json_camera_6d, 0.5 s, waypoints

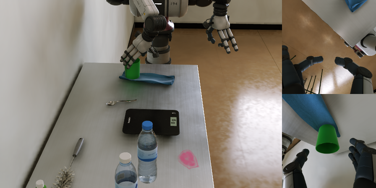R -29 -170 1732, -39 56 73, -65 40 -65, 111, tips 0 -65 145, 23 63 147, 0 63 147, -23 64 147. L 349 -228 1689, 0 86 52, -53 -44 73, 27, tips 0 23 129, 23 -102 129, 0 -22 130, -23 -103 129. Camera 1748, -1 -86 -51
{"right": {"position": [-0.029, -0.170, 1.732], "rotation": [0.655, 0.727, -0.207, -0.646, 0.396, -0.653], "gripper": 0.111, "thumb": [0.000, -0.065, 0.145], "index": [0.023, 0.063, 0.147], "middle": [0.000, 0.063, 0.147], "ring": [-0.023, 0.064, 0.147]}, "left": {"position": [0.349, -0.228, 1.689], "rotation": [-0.851, 0.272, -0.449, -0.525, -0.440, 0.728], "gripper": 0.027, "thumb": [0.000, 0.023, 0.129], "index": [0.023, -0.102, 0.129], "middle": [0.000, -0.022, 0.130], "ring": [-0.023, -0.103, 0.129]}}

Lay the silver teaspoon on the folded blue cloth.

{"right": {"position": [-0.043, -0.165, 1.655], "rotation": [0.189, 0.801, -0.568, -0.960, 0.028, -0.280], "gripper": 0.112, "thumb": [0.000, -0.066, 0.145], "index": [0.023, 0.064, 0.147], "middle": [0.000, 0.064, 0.147], "ring": [-0.023, 0.064, 0.147]}, "left": {"position": [0.349, -0.227, 1.689], "rotation": [-0.851, 0.272, -0.449, -0.525, -0.440, 0.728], "gripper": 0.028, "thumb": [0.000, 0.023, 0.129], "index": [0.023, -0.102, 0.130], "middle": [0.000, -0.022, 0.130], "ring": [-0.023, -0.103, 0.129]}}
